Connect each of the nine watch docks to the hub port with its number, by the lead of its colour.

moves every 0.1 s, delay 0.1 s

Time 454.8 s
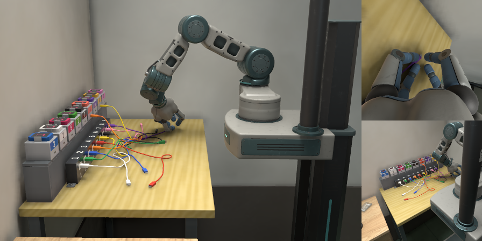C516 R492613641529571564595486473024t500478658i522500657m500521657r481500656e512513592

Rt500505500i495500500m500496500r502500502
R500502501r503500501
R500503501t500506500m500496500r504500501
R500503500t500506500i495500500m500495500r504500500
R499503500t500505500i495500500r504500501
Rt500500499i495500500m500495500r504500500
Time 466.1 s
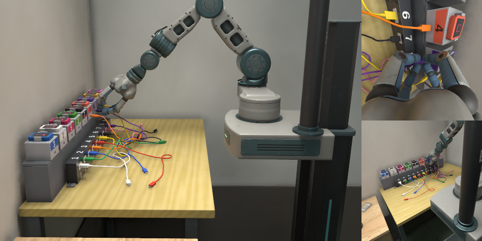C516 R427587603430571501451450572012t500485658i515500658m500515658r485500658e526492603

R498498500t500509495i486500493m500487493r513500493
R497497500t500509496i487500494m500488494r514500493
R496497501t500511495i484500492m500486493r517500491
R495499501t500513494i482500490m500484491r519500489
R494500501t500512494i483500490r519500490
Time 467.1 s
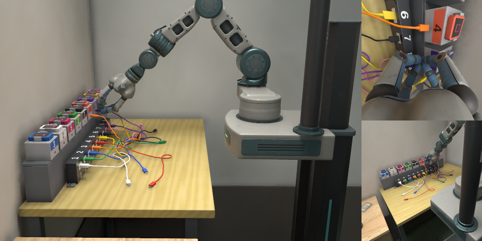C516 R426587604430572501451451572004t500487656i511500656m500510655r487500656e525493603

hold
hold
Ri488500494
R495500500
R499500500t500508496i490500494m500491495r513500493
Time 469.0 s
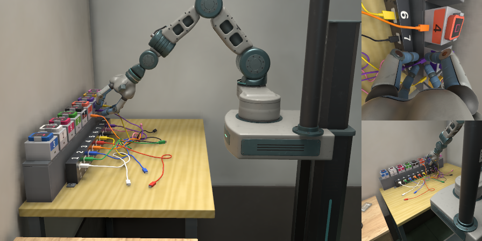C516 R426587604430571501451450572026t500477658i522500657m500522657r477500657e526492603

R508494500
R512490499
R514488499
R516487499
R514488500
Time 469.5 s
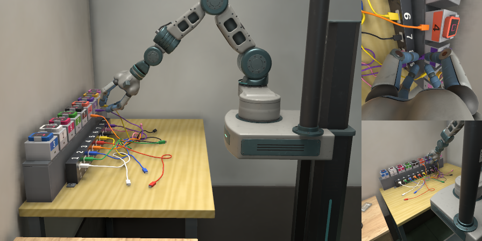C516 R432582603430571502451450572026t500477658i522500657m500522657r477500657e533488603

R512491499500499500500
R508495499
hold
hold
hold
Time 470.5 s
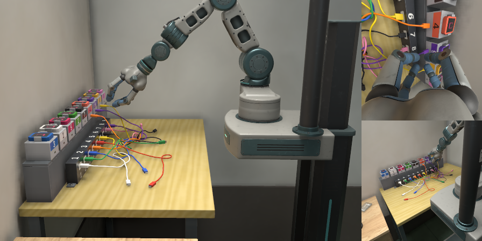C516 R438579604430572504454451575017t500482658i520500657m500518657r481500657e539486601

R513501504498516498500t500503499i497500499m500496499r504500499e507499490
R514502505497518498500t500507497i491500496m500490496r510500496e503499490
R513502505497518498500t500501500i498500500m500499500r501500500
R513502506497518498500t500499501
R512503507497519498500i502500502
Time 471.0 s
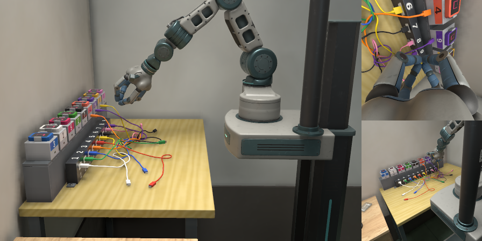C516 R445580607437575520477457587006t500487657i514500656m500513656r487500656e541485597

R512503506497519498500m500502501
R511503506497519498500t500499500
R511504506496518499500
R511504505496518499500
R511504505497518499500
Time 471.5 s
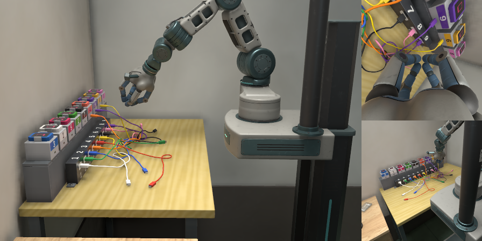C516 R451582611448578535507463593011t500485658i515500657m500515657r485500657e539486594

R510504505497518500500
R510504506496519500500
R510504505496519500500
R509505505496518500500
R510506505497518500500
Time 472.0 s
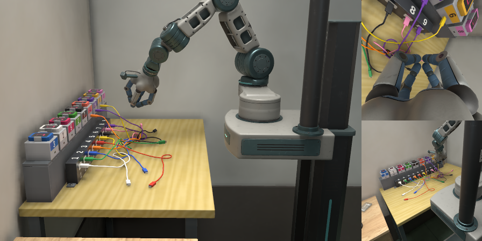C516 R457584614462581545538470587011t500484658i515500657m500515657r485500657e535487591

R510505505497518501500
R509505504497518501500
R509506504496518501500
R508506504496518502500
R508506504497519502500
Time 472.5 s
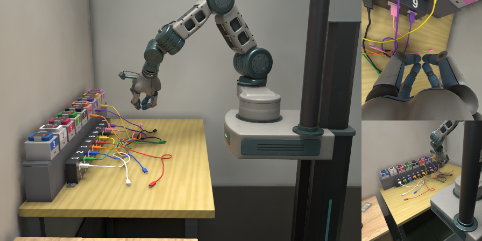C516 R463587616477584549565476572011t500484658i515500657m500515657r485500657e531489590

R508506504497519502500
R507507503497518502500e494509499
R507507503497518502500
R508508502497518502500
R506509502498518503500
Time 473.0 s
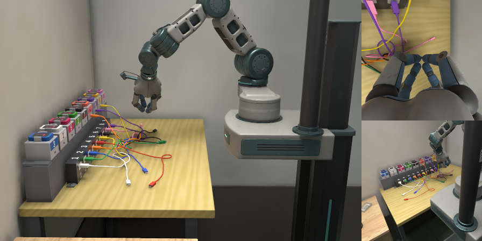C516 R467590618490586550587482547011t500484658i515500657m500515657r485500657e527493590

R506509502498518503500
R506510502498518503500
R504510501498518503500t500498500i502500500m500503500r498500500
R503511501498517503500
R503511500498515503500m500502500
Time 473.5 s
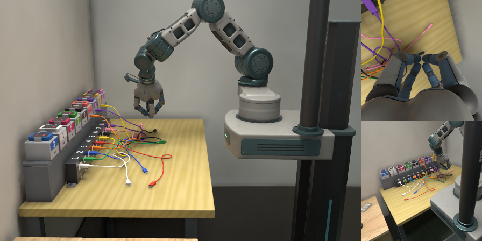C516 R470596619502588548598489516013t500484658i516500657m500516657r484500657e523497590

R502511500499513503500
R501509499500510502500
R500507499500507501500
R499504499499504501500
R500502500
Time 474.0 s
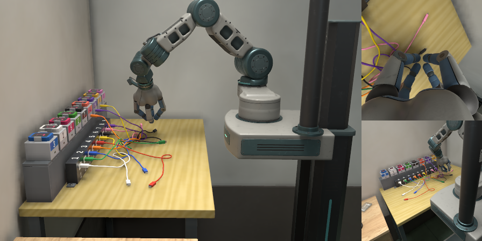C516 R471600619508588546600493498016t500483658i517500657m500517657r483500657e520500591

hold
R500500500
hold
R500500500501500500500
R502502503502500499500
R503504507504499498500
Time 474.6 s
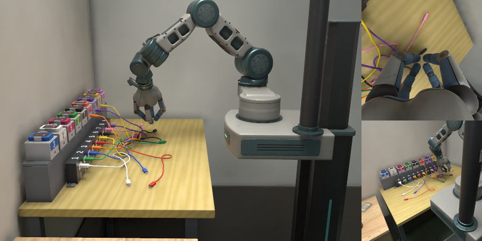C516 R471601619508588546600493496016t500482658i517500657m500517657r483500657e519500590

R506507511508499497500
R508510511512498496500
R509511509513498496500
R508511506512498497500
R507511505509499498500
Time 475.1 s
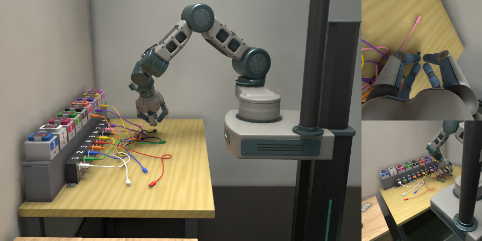C516 R475605625511579561599488497016t500482658i517500657m500517657r483500657e513506585

R505512503506499499500
R504511502503500499500
R502509501
R501506501
R500504500
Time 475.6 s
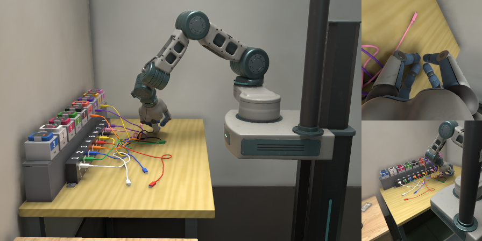C516 R477610626512574567599486497016t500482658i517500657m500517657r483500657e510510583

R500503500
R499503500
R499503500
R498503501
R497503501
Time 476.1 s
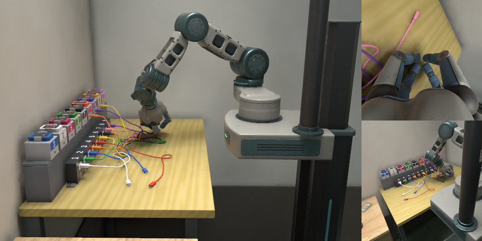C516 R476612626512574566599486497016t500483658i517500657m500517657r483500657e510511583

R496503501
R497502501
R498501501
hold
Rr499500501
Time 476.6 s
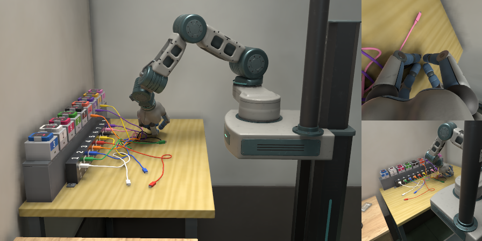C516 R475613627512574566599486497016t500482658i517500657m500517657r483500657e508512583

hold
hold
R499502500
R499504501t500506500i495500500m500495500r504500501
R499504501
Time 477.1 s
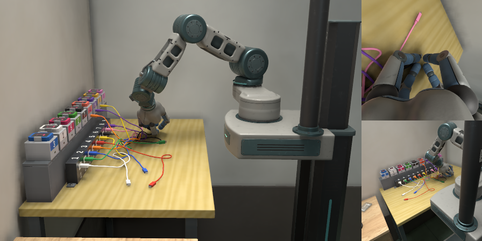C516 R475613627512574566599486497016t500482658i517500657m500517657r484500657e508513583

R500504501r503500501
R500504501t500501499i495500500m500495500r504500500
R500505501i495500500m500495500r505500500
Ri495500500m500495500r505500500
R500505501i494500500m500494500r506500500
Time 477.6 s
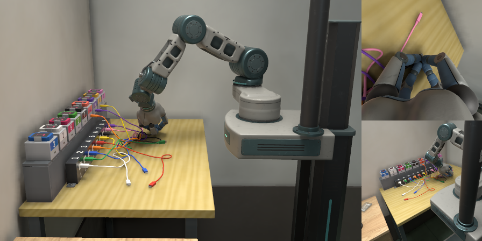C516 R474614626512574567599487497009t500484658i511500658m500512658r489500658e508513583

R500504502t500507497i492500496m500491495r508500496
R500502502t500516492i479500487m500478486r521500487
R500499503t500524486i469500476m500467475r532500476
R501494502t500526484i467500474m500465473r534500474
R501488501t500524486i471500478m500469477r529500478
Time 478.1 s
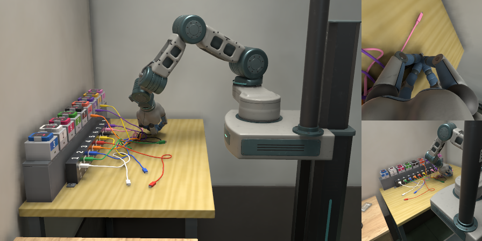C516 R474613627512574566599486497007t500484658i507500657m500510658r492500657e508512583

R500484501t500518490i480500486m500477484r521500485
R500483502t500514493i486500491m500483490r515500491
R500484502e508493502
R501488502r515500491
R501492502501500500500
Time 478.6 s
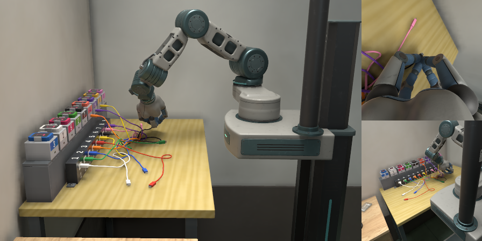C516 R474605628512574566599487497008t500484658i508500657m500511658r491500657e512508584

hold
hold
hold
R500495500500498500500
R499489500500495500500
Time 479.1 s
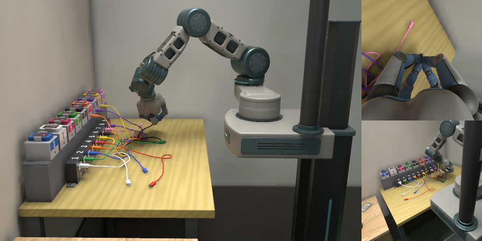C516 R475603628511573567599486498008t500484658i508500657m500511658r491500657e512507584

R497483499500490501500
R495480497501487501500
R493478493501484501500
R490478489501483502500
R488480486500482502500
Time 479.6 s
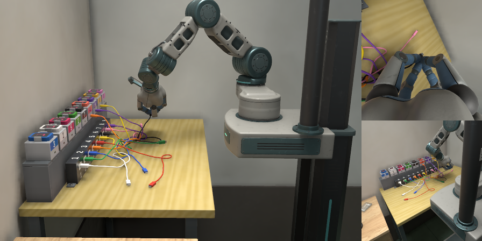C516 R471593625493573568597489522008t500484658i508500657m500511658r491500657e522498584

R487482485500481502500
R486485484500481501500t500515492i484500489m500481488r517500489
R485486482500482502500
R484488481500482502500t500514493i486500491m500483490r515500491
R485489480500481502500
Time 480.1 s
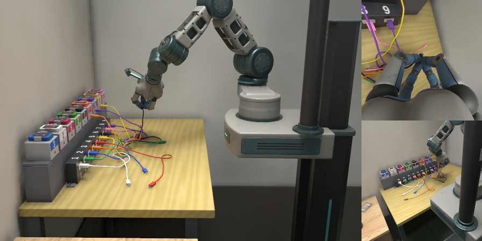C516 R463585616468572561584492553008t500484658i508500656m500511658r491500657e531491584

R485490480500481502500t500515492i484500490m500481489r517500490
R484491478500481502500
R484493477499481502500t500514493i486500491m500483490r515500491
R484494477499482501500e512496505
R484495477499482501500t500516491i482500488m500479487r518500488
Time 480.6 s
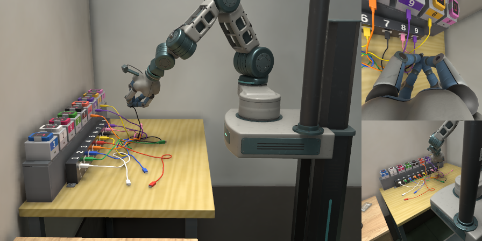C516 R454581604447571546561494579008t500484658i508500656m500511658r491500657e537488586

R484496476499481502500t500515492i484500490m500481489r517500490
R484497475498481502500t500516491i482500489m500479487r518500488
R484498476498481502500t500518490i479500486m500476484r522500486
R484499475498481501500t500520488i476500483m500473481r525500483
R484500475499481501500t500523487i473500481m500470479r527500481
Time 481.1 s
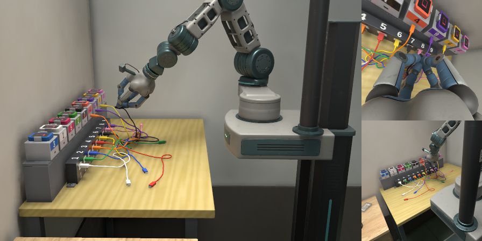C516 R445579590433570524531497595008t500484658i508500656m500511657r492500656e539486588

R484502475498482501500t500525485i470500478m500467476r530500477
R483503475498481501500t500526484i469500476m500466474r531500476
R483504475498481501500
R483506476498482501500
R484507479498483501500
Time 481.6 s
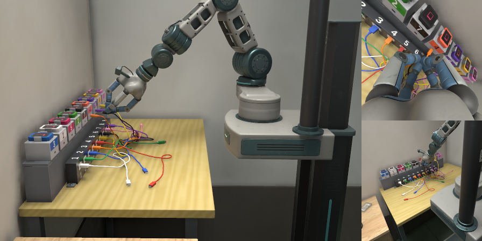C516 R437581576428570499498500600008t500484658i507500656m500510657r492500656e534487591

R485507483498486501500
R485507488498490500500
R486507491499494500500t500524486i473500480m500469478r528500480
R489506494t500518490i480500487m500476485r521500487
R493504497t500514493i487500492m500483490r514500492
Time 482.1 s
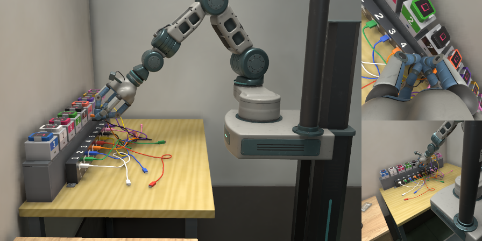C516 R429585569429569486482502598008t500484658i507500656m500511657r492500656e526490592

R496501500
hold
hold
hold
R497500500495500499500
R494501501492500497500
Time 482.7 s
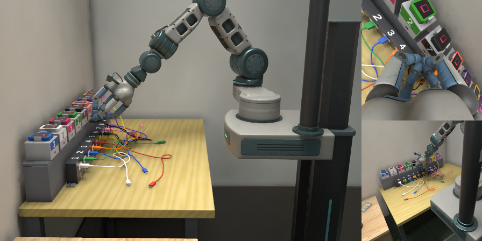C516 R428585569429569485482503598008t500484658i508500656m500511658r492500657e525491592

R494501502494500497500t500515492i484500490m500481488r516500490
R496500500t500514493i486500492m500482490r515500491
R497499499
R497500500
R496500500
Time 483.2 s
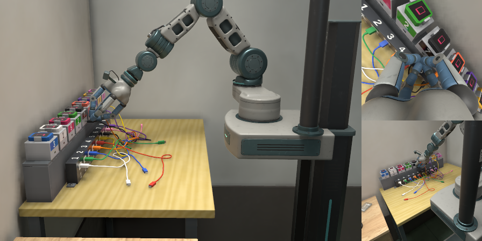C516 R426585569431570481482510598008t500484658i508500656m500511658r492500657e523492594

R496500500t500515492i484500490m500480488r516500490
Rt500517491i481500488m500477486r520500488
Rt500519489i478500485m500474483r523500485
Rt500522488i475500482m500471480r526500482
Rt500524486i472500479m500468477r529500479
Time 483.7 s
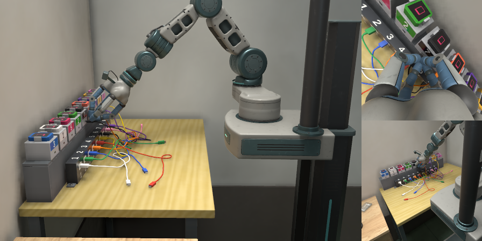C516 R425585569432570480482510598008t500484658i507500656m500511658r492500657e522492594

Rt500526484i470500476m500465474r532500476
R497500500499500501500
R496499500498499501500r531500476
R495499500
R493499500
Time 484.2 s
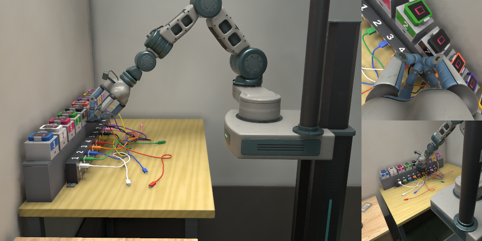C516 R425585569432570479481511598008t500484658i507500656m500511658r492500656e522492595

hold
hold
hold
hold
R500500500500500500500t500525484i471500477m500466474r530500477
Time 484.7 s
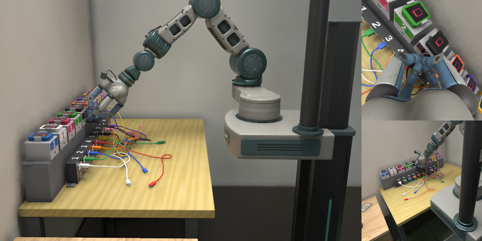C516 R424585569432570478481512597008t500484658i507500656m500511658r493500656e521492595

R500500500500499500500t500518489i480500485m500476483r521500485
R500500500502499500500t500505495i500500496m500495494r501500496
R501500499504498501500t500495499i514500501m500510499r487500501
R502500499508496501500t500494500i515500502m500511500r484500502
R503499498512493501500t500493501r486500503
